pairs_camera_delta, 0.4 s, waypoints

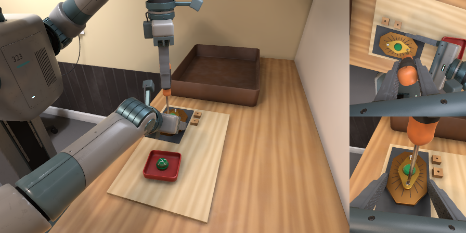R -18 23 704, 26 8 96, 95 16 -27, 88. L -27 -103 606, 3 81 59, 9 58 -81, 33. Base. Camera 1256, -2 -81 -58

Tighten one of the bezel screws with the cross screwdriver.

R: position x=+0 y=+1 z=+1 rotation rx=-0.3 ry=-0.1 rz=+0.1 grip=-10 | L: position x=+2 y=+0 z=+5 rotation rx=+1.4 ry=+49.2 rz=+35.6 grip=-33
